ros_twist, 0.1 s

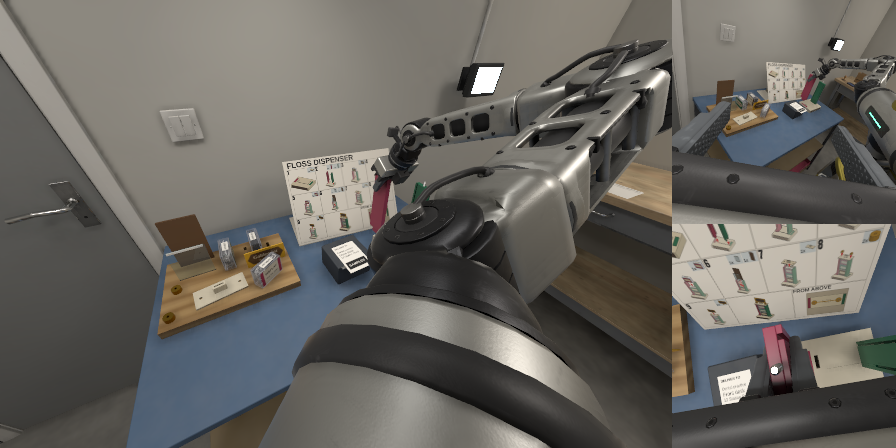R 205 -694 241, 41 -33 -85, -63 -78 0, 14. L 375 247 496, 7 -98 -16, -99 -8 7, 110. Base. Head -66 37. Camera 76 -80 557, 33 -73 -60, -91 -41 0

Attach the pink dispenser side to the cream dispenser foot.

right_twist: {linear: {x: -0.124, y: -0.060, z: -0.088}, angular: {x: 0.00, y: 0.00, z: 0.00}}
right_gripper: {position: 0.000}
left_twist: {linear: {x: 0.000, y: 0.000, z: 0.000}, angular: {x: 0.00, y: 0.00, z: 0.00}}
left_gripper: {position: 0.110}
cmd_vel: {linear: {x: 0.000, y: 0.000}, angular: {z: 0.00}}
head: {pan: 0.00, tilt: 0.00}
